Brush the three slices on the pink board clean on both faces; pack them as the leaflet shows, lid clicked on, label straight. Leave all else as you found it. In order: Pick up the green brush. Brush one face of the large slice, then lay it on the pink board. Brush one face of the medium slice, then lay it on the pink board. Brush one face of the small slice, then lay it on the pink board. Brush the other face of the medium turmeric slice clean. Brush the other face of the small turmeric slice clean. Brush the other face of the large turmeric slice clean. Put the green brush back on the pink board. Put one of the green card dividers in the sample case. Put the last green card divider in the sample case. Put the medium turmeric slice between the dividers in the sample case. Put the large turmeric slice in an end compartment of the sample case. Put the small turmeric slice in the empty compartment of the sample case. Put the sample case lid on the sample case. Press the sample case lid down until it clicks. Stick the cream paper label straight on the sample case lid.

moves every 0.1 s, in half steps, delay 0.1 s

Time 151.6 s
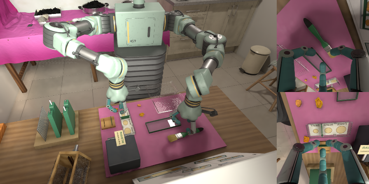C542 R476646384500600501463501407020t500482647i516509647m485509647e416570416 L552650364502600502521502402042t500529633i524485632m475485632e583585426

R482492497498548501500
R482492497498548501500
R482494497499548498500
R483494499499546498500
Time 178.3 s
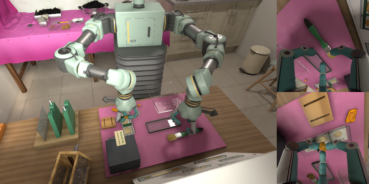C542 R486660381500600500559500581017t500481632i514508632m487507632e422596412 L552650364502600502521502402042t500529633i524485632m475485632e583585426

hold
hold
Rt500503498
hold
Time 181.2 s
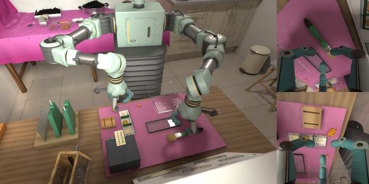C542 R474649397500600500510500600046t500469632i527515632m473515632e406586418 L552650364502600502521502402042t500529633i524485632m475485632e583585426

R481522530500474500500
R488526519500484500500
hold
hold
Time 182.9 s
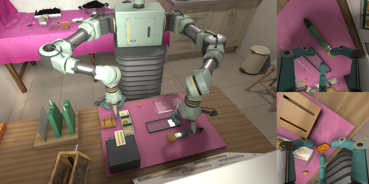C542 R468668402500600500476500597046t500469632i527515632m474515632e402596420 L552650364502600502521502402042t500529633i524485632m475485632e583585426

Rt500503500i497498500m503498500
Rt500504500i496498500
hold
Rt500506501i496498501m504498501
Ri496498501
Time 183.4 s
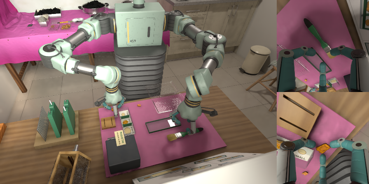C542 R468668401500600500476500597039t500472632i524514632m476514632e402596420 L552650364502600502521502402042t500529633i524485632m475485632e583585426

Rt500504500m504498500
Rt500503500i496497500m504497500
R499500503t500503500i495497500m504497500
Rt500503500m504497500
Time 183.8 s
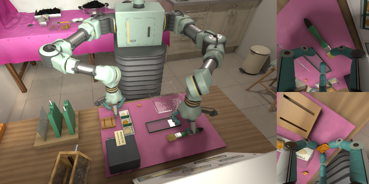C542 R468668402500600500476500597031t500477633i521512633m480511632e402596420 L552650365502600502521502402042t500529633i524485632m475485632e583585426

Rt500503500i496498500m504498500
Rt500499499i499500499m501500499
Rt500501499i496498498m503498498
R499498503t500502498i495497497m505498497
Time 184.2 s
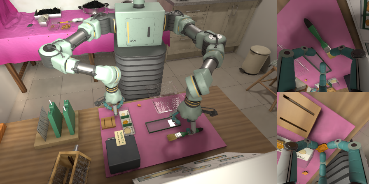C542 R468668402500600500476500597027t500477632i518510632m482510632e402596420 L552650364502600502521502402042t500529633i524485632m475485632e583585426

R501480502
R503458498t500503499m505498498
R517436478500492500500
R530428453500482500500m504497498
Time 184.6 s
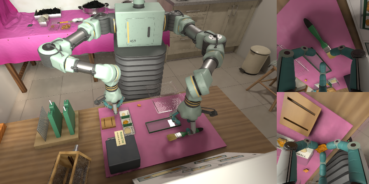C542 R469663401500600500475500597025t500478632i517509632m483510632e402592420 L551650364502600502521502402042t500529633i524485632m475485632e583585426

R546432427500472500500
R554444413500466500500
R561458404500464500500
R561470401500462500500
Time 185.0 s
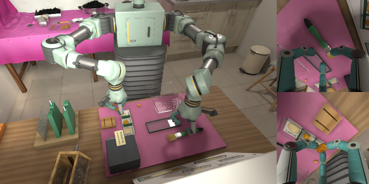C542 R478653386500600501457499591024t500478633i517509632m483510632e414585415 L552650364502600502521502402042t500529633i524485632m475485632e583585426

R559482402497462499500
R553496411497464499500
R538512436497474499500
R522522463
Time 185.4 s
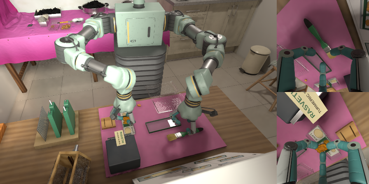C542 R487652370500600501439500580024t500478633i517509632m483510632e430583410 L552650364502600502521502402042t500529633i524485632m475485632e583585426

R509520488498494501500
R501510497t500503498i497499499m503496498
hold
hold
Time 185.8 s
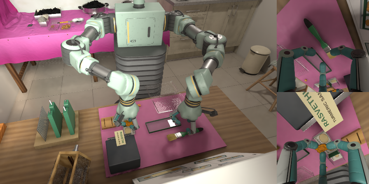C542 R488655368500600500437500578024t500478633i516509632m483509632e432585410 L552650364502600502521502402042t500529633i524485632m475485632e583585426

hold
R498514504499500498500
R496528505
R496536505
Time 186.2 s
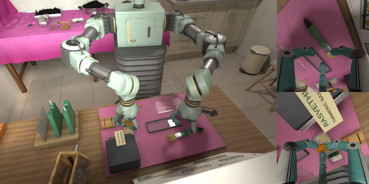C542 R488657369500600500437500578024t500478633i516509632m483509632e431586410 L552650364502600502521502402042t500529633i524485632m475485632e583585426

R498530504
R499518503
hold
Ri499498499m504496497
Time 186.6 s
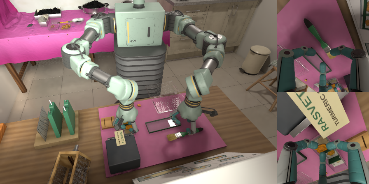C542 R488661369500600500437501578024t500478633i516509632m483509632e431589410 L552650364502600502521502402042t500529633i524485632m475485632e583585426

hold
hold
Rt500502499i499500500m502498499
Rt500501500i500501500m500500501
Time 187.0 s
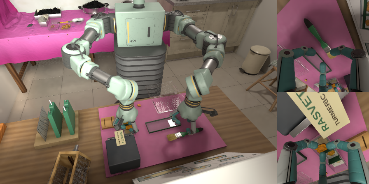C542 R488661369500600500437501578024t500478633i516509632m483509632e431589410 L552650364502600502521502402042t500529633i524485632m475485632e583585426

Rt500499500i501501500m498501500
Rt500497500i503502500m497502500
Rt500495500i504502500m496502500
Rt500495500i506504500m494503500
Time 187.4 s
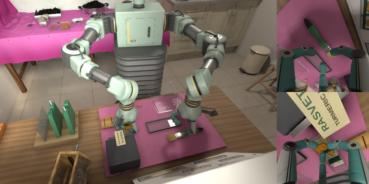C542 R488661369500600500437501578030t500475633i518510632m480511633e431589410 L552650364502600502521502402042t500529633i524485632m475485632e583585426

Rt500497500m496503500
hold
Ri502501501
hold
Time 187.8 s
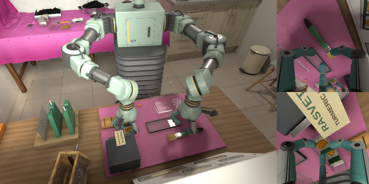C542 R488661369500600500437501578039t500472633i523514633m476513633e431589410 L552650364502600502521502402042t500529633i524485632m475485632e583585426

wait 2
R499484503
R499460503
R506440522500502500500
R516434553500504500500
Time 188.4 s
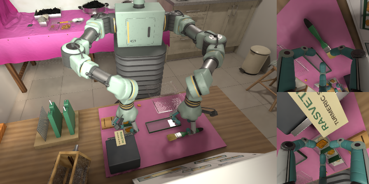C542 R488658369500600500437501578039t500472633i524514633m476513633e431586410 L552650364502600502521502402042t500529633i524485632m475485632e583585426

R527444589500506500500
R531456608500506500500
R535470614500506500500
R536480616503506501500e500502500
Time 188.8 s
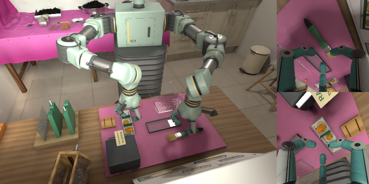C542 R492649383500600499440501580039t500472633i524514633m476513633e427581411 L552650365502600502521502402042t500529633i524485632m475485632e583585426

R536492616503508501500e508510497
R536502616503508501500e516518495
R530516599e522528494
R521530572500504500500e520532495
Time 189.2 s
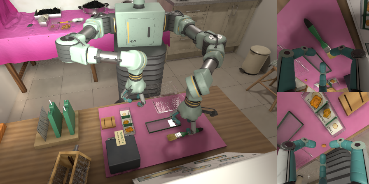C542 R498648403500600500443500582039t500472633i524514633m476513633e429583410 L552650364502600502521502402042t500529633i524485632m475485632e583585426

R510532539e510532496
R503522517
R501506506
hold
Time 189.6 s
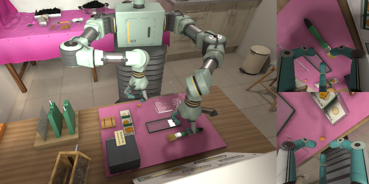C542 R500653410500600499445500583039t500472633i524514633m476514633e431587410 L552650364502600502521502402042t500529633i524485632m475485632e583585426

hold
hold
R500510500500492500500
R500524500500482500500
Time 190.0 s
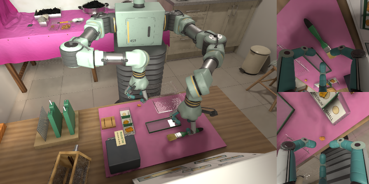C542 R500653410500600500444500583039t500472633i524514633m476514633e431587410 L552650365502600502521502402042t500529633i524485632m475485632e583585426

R503542501500474500500
R503550501500470500500
R502554503500478500500
R499552503
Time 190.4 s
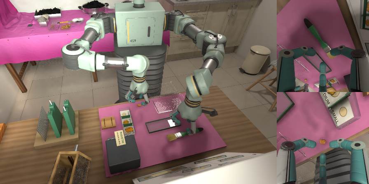C542 R501662410500600500431500573039t500472633i524514633m476514633e432591410 L552650364502600502521502402042t500529633i524485632m475485632e583585426

R499540503
R498530501500500500500
R501514502
R501506502
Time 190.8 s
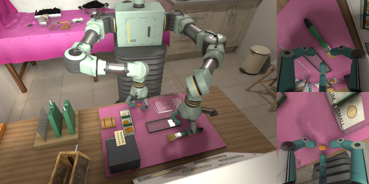C542 R501668410500600500431500572039t500472633i524514633m476514633e432595410 L552650364502600502521502402042t500529633i524485632m475485632e583585426

hold
hold
Rt500506500i496497500m504498500
hold
hold
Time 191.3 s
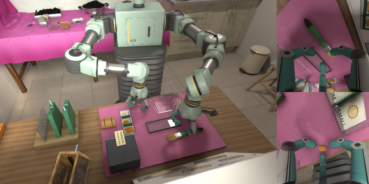C542 R501668410500600500431500572033t500476633i522512633m479512633e432595410 L552650364502600502521502402042t500529633i524485632m475485632e583585426

Rt500503500i496498500m504497500
Rt500502500i496498500m504497500
Rt500503500i496498500m504497500
Rt500503500i496498500m504498500
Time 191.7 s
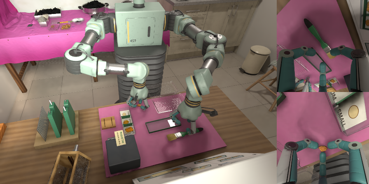C542 R501668410500600500431500572025t500479633i518510633m483510632e432595410 L552650364502600502521502402042t500529633i524485632m475485632e583585426

Rt500504500i496498500m504498500
Rt500504500i496498500m504498500
Rt500504500i496498500m504498500
Rt500499500i499500500m501500500
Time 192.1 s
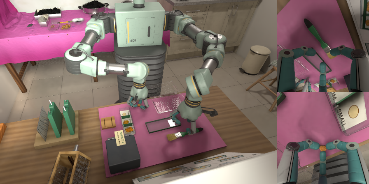C542 R501668410500600500431500572018t500483633i515508633m486508633e432595410 L552650365502600502521502402042t500529633i524485632m475485632e583585426

Rt500501499i497498498m503498498
Rt500502497i495497496m505497496
Rt500503498i496498497
R498486501t500503498i495498497m505498497
R498462501t500503499i496499498
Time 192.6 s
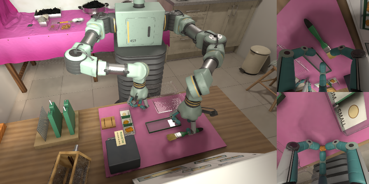C542 R501668410500600500431500572016t500483631i514507632m487507632e432595410 L552650364502600502521502402042t500529633i524485632m475485632e583585426

R483438487500502500500
R455424465500506500500
R427428439500510500500m505497497
R410440426500514500500
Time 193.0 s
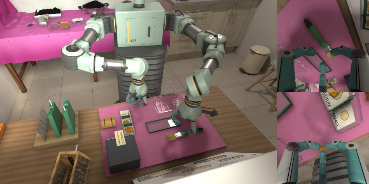C542 R497659406500600500432500573015t500484631i514507632m487508632e426587411 L552650365502600502521502402042t500529633i524485632m475485632e583585426

R417464434500512500500
R439494451500510500500
R467510473
R486512490
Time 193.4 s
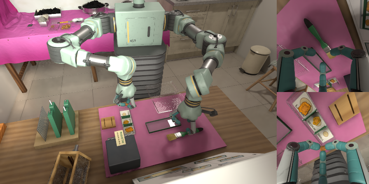C542 R484653395500600500437500578015t500484632i514507632m487508632e416585414 L551650364502600502521502402042t500529633i524485632m475485632e583585426

hold
hold
hold
R500514504
